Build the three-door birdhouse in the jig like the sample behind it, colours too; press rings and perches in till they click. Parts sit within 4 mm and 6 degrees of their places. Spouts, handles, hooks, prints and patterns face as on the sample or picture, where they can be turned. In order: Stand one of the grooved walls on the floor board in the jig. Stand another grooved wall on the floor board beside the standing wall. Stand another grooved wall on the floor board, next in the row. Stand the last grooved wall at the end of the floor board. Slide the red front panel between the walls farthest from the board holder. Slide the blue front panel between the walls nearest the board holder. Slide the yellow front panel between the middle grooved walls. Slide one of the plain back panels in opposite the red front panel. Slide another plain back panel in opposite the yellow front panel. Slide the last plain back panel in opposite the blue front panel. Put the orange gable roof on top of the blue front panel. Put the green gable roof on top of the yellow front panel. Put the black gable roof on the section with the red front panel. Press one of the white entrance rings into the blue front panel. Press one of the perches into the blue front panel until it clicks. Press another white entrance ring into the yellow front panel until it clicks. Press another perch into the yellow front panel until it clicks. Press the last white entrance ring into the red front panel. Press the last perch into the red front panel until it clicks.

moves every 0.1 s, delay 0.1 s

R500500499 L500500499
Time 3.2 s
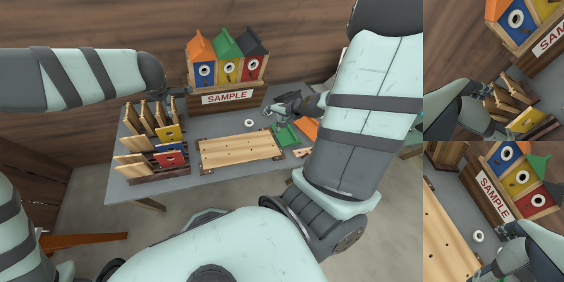C558 R563617346500600500464500593081t513490603i518589604m503590605r489590602e551513298 L459596346500600499536499407080t513510603i518411604m503411605r489410602e439520267

B500500497
B499499488
B497498476
B496497464
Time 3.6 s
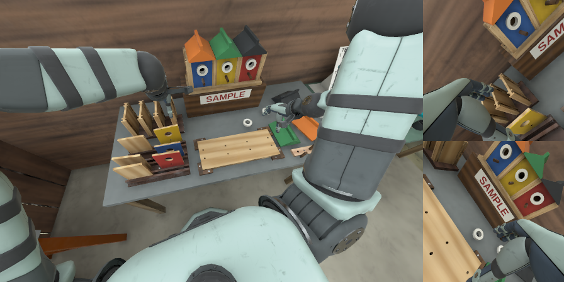C558 R564617346500600500464500593081t513490603i518589604m503590605r489590602e552513298 L459596346500600499536499407080t513510603i518411604m503411605r489410602e440520267

B495497453
B493496443
B492495435
L500501498 B492495429
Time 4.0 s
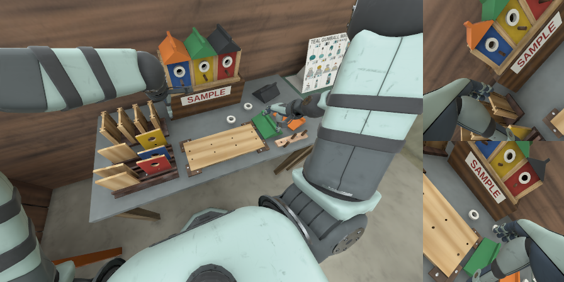C558 R564617346500600500464500593081t513490603i518589604m503590605r489590602e552513298 L459595346500600499536499407080t513510603i518411604m503411605r489410602e439520267

B492495424
B491495421
B490495420
B491495421
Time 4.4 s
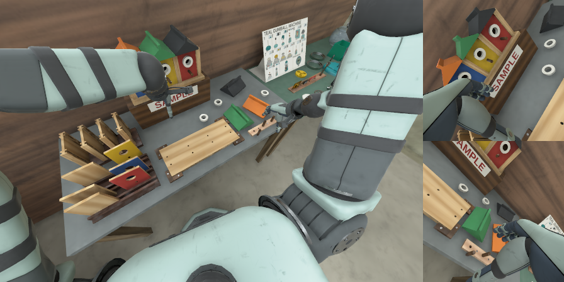C559 R563617346500600500464500593081t513490603i518589604m503590605r489590602e551513298 L459596345500600499536499407080t513510603i518411604m503411605r489410602e439520267

B491494424
B492495429
R499501499 B493495436
B494496445
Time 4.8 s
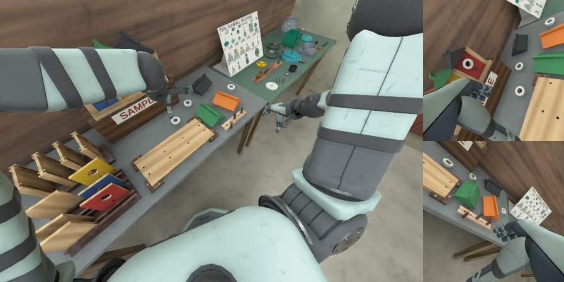C558 R563617346500600500464500593081t513490603i518589604m503590605r489590602e551513298 L459596346500600499536499407080t513510603i518411604m503411605r489410602e439520267

B495497455
B496498465
B497498477
B499499489
